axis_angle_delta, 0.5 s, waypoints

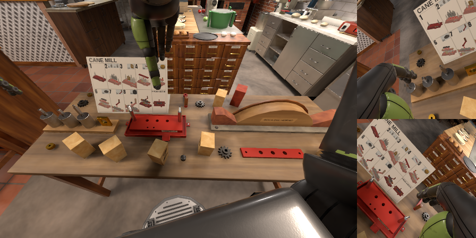R 360 -22 1192, 0 0 -100, 100 0 0, 96, tips 15 -12 123, 21 106 124, 4 106 125, -13 107 122, -28 104 102. L 448 400 1099, 0 0 -100, -100 0 0, 96, tips 15 12 123, 23 -106 124, 6 -106 125, -10 -40 71, -21 -37 66. Base. Camera 97 -16 1319, 64 -15 -75, -23 -97 0

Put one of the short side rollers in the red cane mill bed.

right position: 0.0 0.1 0.0
left position: 2.2 0.5 -2.5; rotation: -0.02 0.01 -1.00 4.2; gripper: 7.2; thumb: 0.0 -1.7 0.2; index: 0.1 1.7 0.1; middle: 0.0 1.5 0.0; ring: 0.0 -0.1 -0.5; little: 0.0 -0.2 -0.6
